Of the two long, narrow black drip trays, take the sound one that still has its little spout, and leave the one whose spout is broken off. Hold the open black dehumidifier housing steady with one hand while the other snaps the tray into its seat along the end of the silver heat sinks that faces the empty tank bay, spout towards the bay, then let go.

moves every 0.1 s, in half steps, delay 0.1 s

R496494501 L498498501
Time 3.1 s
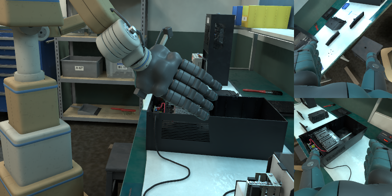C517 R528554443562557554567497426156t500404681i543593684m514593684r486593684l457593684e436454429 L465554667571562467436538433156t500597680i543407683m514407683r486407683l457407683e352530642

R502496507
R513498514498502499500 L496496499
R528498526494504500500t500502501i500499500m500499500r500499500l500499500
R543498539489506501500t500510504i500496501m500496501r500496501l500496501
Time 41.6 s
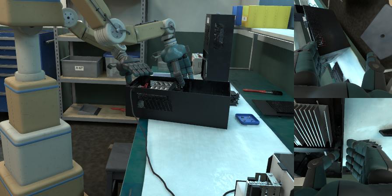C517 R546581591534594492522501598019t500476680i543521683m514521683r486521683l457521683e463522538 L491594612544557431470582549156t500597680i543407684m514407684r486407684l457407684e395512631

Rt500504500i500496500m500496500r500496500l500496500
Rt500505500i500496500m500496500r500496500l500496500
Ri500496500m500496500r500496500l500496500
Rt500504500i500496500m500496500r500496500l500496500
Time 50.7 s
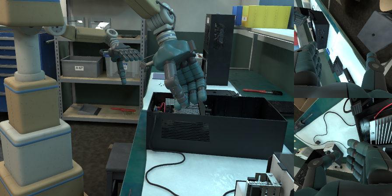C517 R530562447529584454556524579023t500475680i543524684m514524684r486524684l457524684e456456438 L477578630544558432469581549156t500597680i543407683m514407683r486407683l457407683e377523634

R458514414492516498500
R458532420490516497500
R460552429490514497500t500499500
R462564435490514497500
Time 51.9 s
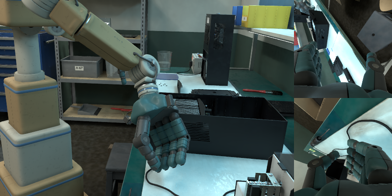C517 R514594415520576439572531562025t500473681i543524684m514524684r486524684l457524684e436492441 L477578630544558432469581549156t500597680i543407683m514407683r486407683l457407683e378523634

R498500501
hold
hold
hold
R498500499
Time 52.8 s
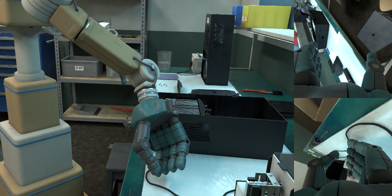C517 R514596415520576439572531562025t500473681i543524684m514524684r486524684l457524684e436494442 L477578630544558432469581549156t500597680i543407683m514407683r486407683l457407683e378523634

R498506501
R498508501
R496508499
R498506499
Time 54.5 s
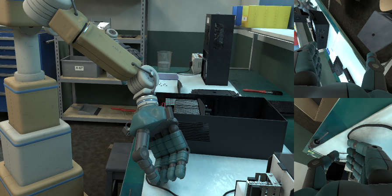C517 R514600408520576439572531562024t500473681i543524684m514524684r486524684l457524684e436495443 L477578630544558432469581549156t500597680i543407683m514407683r486407683l457407683e378523634

R495496459
R494496461
R494494461
R495494459
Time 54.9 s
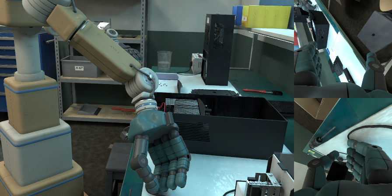C517 R513600399520576439572531562024t500473681i543524684m514524684r486524684l457524684e437494442 L477578630544558432469581549156t500597680i543407683m514407683r486407683l457407683e378523634

R495494459
R494496461
R494496469
R496494478
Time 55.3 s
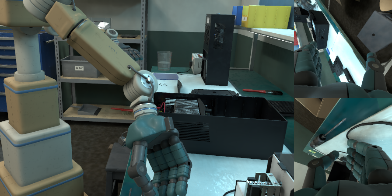C517 R512600390520576439572531562024t500473681i543524684m514524684r486524684l457524684e437493442 L477578630544558432469581549156t500597680i543407683m514407683r486407683l457407683e378523634

hold
R497496497
hold
hold
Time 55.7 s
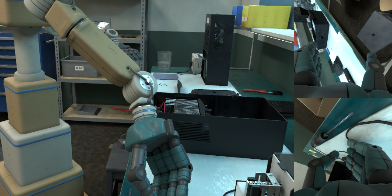C517 R512600388520576439572531562024t500473681i543524684m514524684r486524684l457524684e438493442 L477578630544558432469581549156t500597680i543407683m514407683r486407683l457407683e378523634

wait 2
R497496503
hold
R498496501
hold
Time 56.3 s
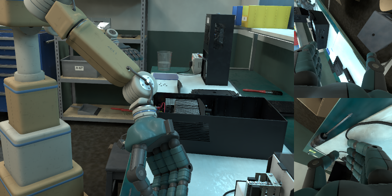C517 R512600388520576439572531562024t500473681i543524684m514524684r486524684l457524684e438493442 L477578630544558432469581549156t500597680i543407683m514407683r486407683l457407683e378523634

hold
R497482503
R498464506t500498500i500502500m500502500r500502500l500502500
R498442508
R499424510t500498500i500502500m500502500r500502500l500502500
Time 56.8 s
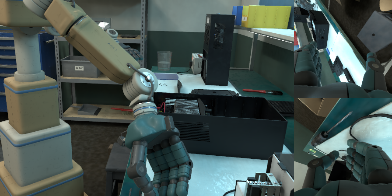C517 R513595389521576439572531562026t500473681i543524684m514524684r486524684l457524684e437487438 L477578630544558432469581549156t500597680i543407683m514407683r486407683l457407683e378523634

R498408514t500494500i500505500m500505500r500505500l500505500
R499396518t500498500i500502500m500502500r500502500l500502500
R500394521t500493500i500507500m500507500r500507500l500507500
R501394519t500498500i500502500m500502500r500502500l500502500
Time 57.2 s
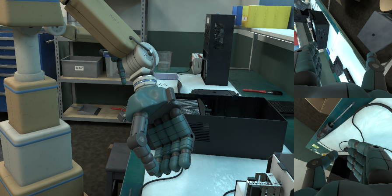C517 R513576393521576439572530562033t500469681i543528684m514528684r486528684l457528684e441461432 L477578630544558432469581549156t500597680i543407683m514407683r486407683l457407683e378523634

R500414516t500493500i500506500m500506500r500506500l500506500
R499438512t500492500i500507500m500507500r500507500l500507500
R496466505
R496484501
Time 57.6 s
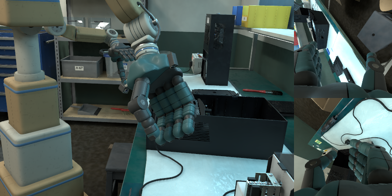C517 R513560396521576439572531562046t500463681i543535684m514535684r486535684l457535684e452441435 L477578630544558432469581549156t500597680i543407683m514407683r486407683l457407683e378523634

R494492498500500500500
R496494499
hold
hold
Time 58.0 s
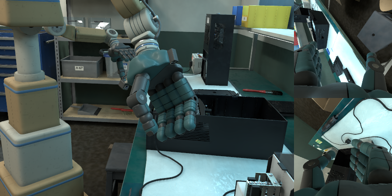C517 R513560396521576439572530562052t500460681i543538684m514538684r486538684l457538684e452440435 L477578630544558432469581549156t500597680i543407683m514407683r486407683l457407683e377523634

hold
hold
hold
hold
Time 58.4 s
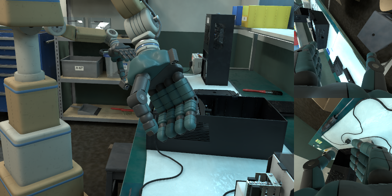C517 R513560396521576439572531562052t500460681i543538684m514538684r486538684l457538684e452440436 L477578630544558432469581549156t500597680i543407683m514407683r486407683l457407683e378523634

hold
hold
hold
hold
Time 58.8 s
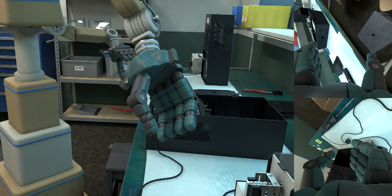C517 R513560396521576439572531562052t500460681i543538684m514538684r486538684l457538684e452440435 L477578630544558432469581549156t500597680i543407683m514407683r486407683l457407683e378523634

done
